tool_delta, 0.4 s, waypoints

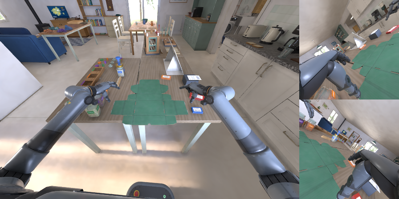R 249 451 499, -20 91 37, -44 -42 80, 70, tips 17 -12 122, 29 104 124, 6 44 75, -13 40 67. L -248 451 502, 23 90 37, -45 43 -78, 91, tips 17 7 124, 28 -100 125, 6 -101 124, -17 -101 121. Base. Head 4 45. Camera 1420, 0 71 70, 100 0 0

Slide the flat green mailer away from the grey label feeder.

R474509555542498511486t501507502i500493502m500501500r500500499 L472493550458497487493t500498500i500502499m500503500r500503500 B500500500 E500500
